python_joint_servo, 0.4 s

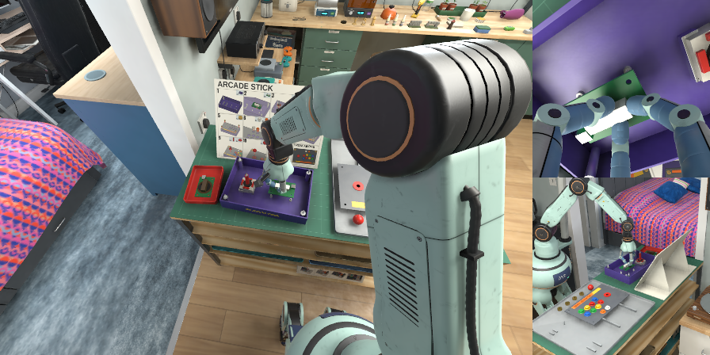R joints -28 31 103 -8 41 9, 426 230 65, 1 -3 -100, 90 43 -1, 15, tips 0 -16 146, 13 7 145, -14 7 146. Torso joints 284. Base. Camera 43 219 673, 56 7 -83, 13 -99 0
arm.servo_j([-0.495, 0.533, 1.799, -0.140, 0.710, 0.159])
arm.gripper.move(0.015)
arm.move_thumb(0.000, -0.016, 0.146)
arm.move_index(0.013, 0.007, 0.145)
arm.move_middle(-0.014, 0.007, 0.146)
torso.move(0.284)
base.move(0.000, 0.000, 0.000)

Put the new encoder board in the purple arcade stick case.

arm.servo_j([-0.485, 0.540, 1.808, -0.115, 0.680, 0.125])
arm.gripper.move(0.000)
arm.move_thumb(-0.001, -0.007, 0.142)
arm.move_index(0.009, 0.004, 0.143)
arm.move_middle(-0.006, -0.001, 0.140)
